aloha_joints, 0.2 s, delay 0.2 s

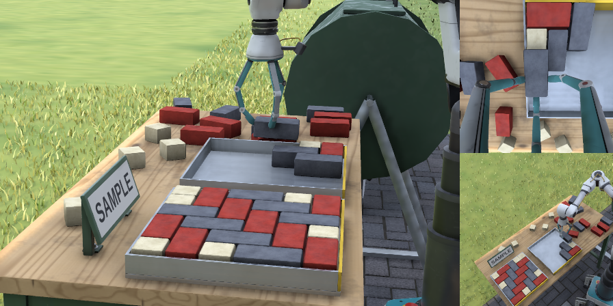R joints 105 38 -110 123 93 -74 42, 483 -91 97, -3 1 -100, 76 65 -2, 49, tips 0 -33 198, 30 16 199, -23 13 198. Torso joints 340. Base. Camera 905 1600 518, -19 -94 -28, -98 19 2
[1.837, 0.671, -1.925, 2.153, 1.628, -1.295, 0.737, 0.28, 0.000, -0.033, 0.198, 0.030, 0.016, 0.199, -0.023, 0.013, 0.198, 0.340, 0.000, 0.000, 0.000]

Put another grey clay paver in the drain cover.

[1.801, 0.672, -1.931, 2.119, 1.626, -1.273, 0.720, 0.20, 0.001, -0.007, 0.192, -0.001, -0.011, 0.185, -0.007, 0.002, 0.193, 0.340, 0.000, 0.000, 0.000]
